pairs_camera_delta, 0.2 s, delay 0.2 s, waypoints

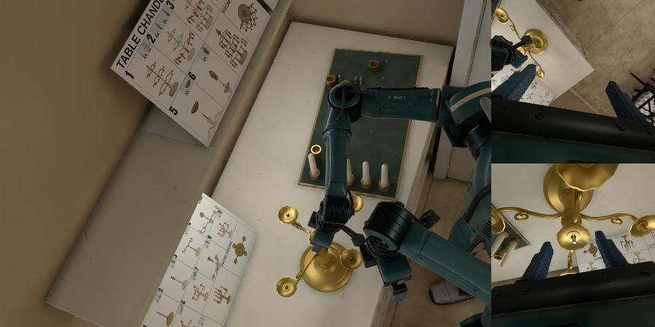R 199 192 1454, -3 41 91, -39 84 -39, 67. L 268 198 1049, 21 48 85, 22 83 -52, 110. Base. Camera 1626, -21 -48 -85

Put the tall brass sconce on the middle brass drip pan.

R: position x=-6 y=-119 z=+33 rotation rx=+0.9 ry=+11.5 rz=+11.8 grip=-21 | L: position x=+0 y=+0 z=-1 | base forward=-1 left=+0 turn_left=+0.0
